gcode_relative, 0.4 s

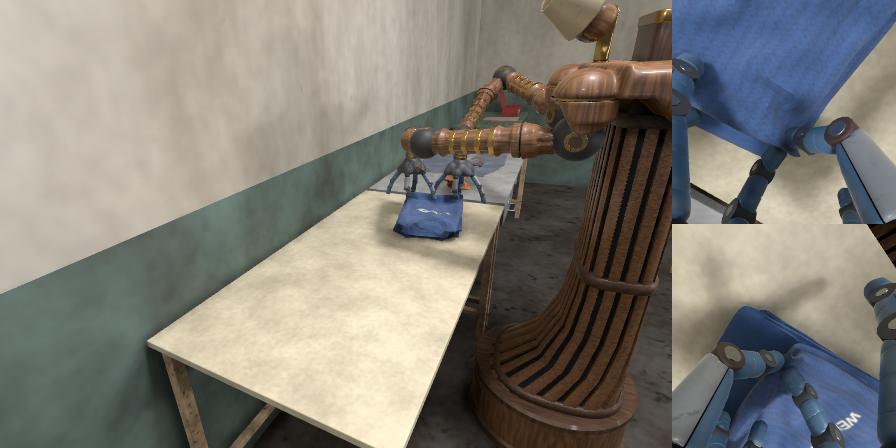R 459 -267 896, 0 1 -100, 8 100 1, 1, tips 0 -13 176, 116 0 177, 0 8 172, -116 0 177. L 672 -238 899, 1 1 -100, 8 100 1, 2, tips 0 14 175, 116 0 177, 1 -8 172, -116 0 177. Base. Camera 219 1455 1492, 42 -82 -39, -90 -43 -6

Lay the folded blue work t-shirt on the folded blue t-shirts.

T1 G91 G1 X2.9 Y-9.8 Z15.0 A-0.1 B0.0 C0.8 S0.0
T2 G91 G1 X2.3 Y-4.9 Z14.9 A0.1 B0.1 C0.8 S0.0
